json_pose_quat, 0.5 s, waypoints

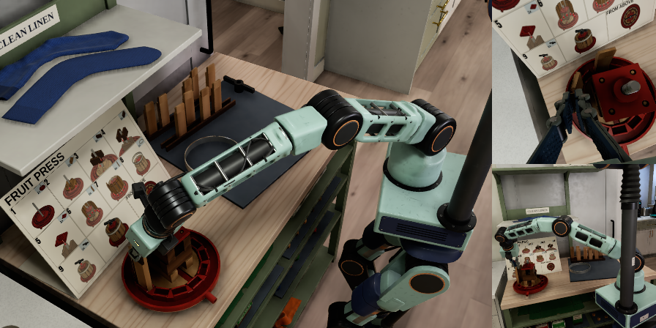R 587 456 162, 44 -19 -88, -41 -91 0, 7. Base. Camera 155 1094 1108, 21 -70 -68, -96 -28 0
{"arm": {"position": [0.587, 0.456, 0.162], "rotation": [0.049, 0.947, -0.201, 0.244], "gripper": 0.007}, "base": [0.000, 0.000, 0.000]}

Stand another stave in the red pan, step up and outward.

{"arm": {"position": [0.587, 0.456, 0.151], "gripper": 0.000}}
